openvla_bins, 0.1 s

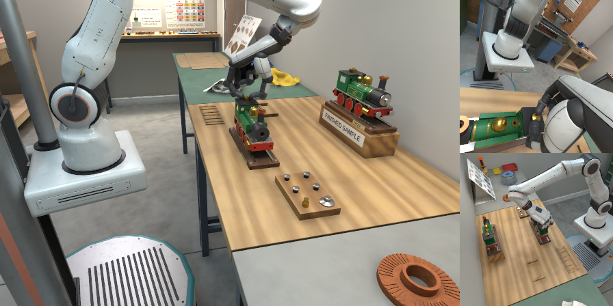R 50 -159 883, -1 88 47, -93 -19 33, 6, tips 25 47 154, 25 83 157, 9 64 89, -14 61 79, -31 59 72. Base. Camera 1260, 1 -88 -48

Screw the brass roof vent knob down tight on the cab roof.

128 128 128 128 128 128 11 128 124 129 128 132 130 128 128 128 128 128 128 128 128 128 128 128 128
